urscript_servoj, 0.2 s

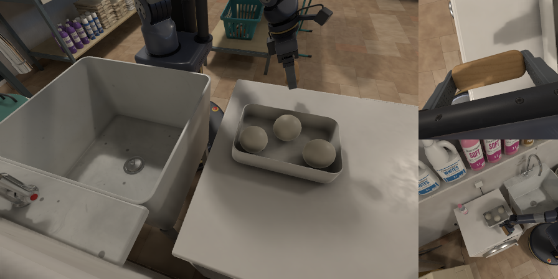R joints -62 41 70 15 51 138, 294 546 388, -3 38 -92, 99 11 1, 94. Torso joints 440. Camera 829 489 732, -57 -22 -79, -31 95 -4
servoj([-1.0871, 0.7099, 1.2174, 0.2659, 0.8965, 2.4125])
rq_move(37)
set_torso([0.440])

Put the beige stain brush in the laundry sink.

servoj([-1.0147, 0.6026, 1.3672, 0.2972, 0.8806, 2.3160])
rq_move(61)
